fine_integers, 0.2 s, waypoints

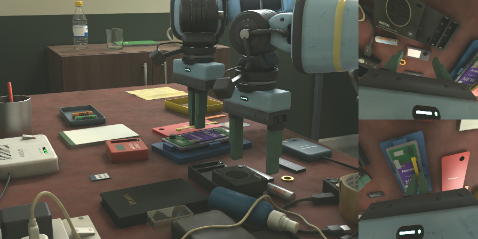R 566 -1 51, 1 0 -100, 19 -98 0, 7. L 551 190 32, 0 1 -100, 19 -98 -1, 77. Camera 954 828 300, -37 -89 -26, -92 39 0
56597,-144,5126,31247,2974,109,675,55097,18963,3228,-31179,-2922,53,7660

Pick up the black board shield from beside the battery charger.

56596,-145,4526,31246,2973,110,0,55099,18966,2328,-31211,-2993,82,7660
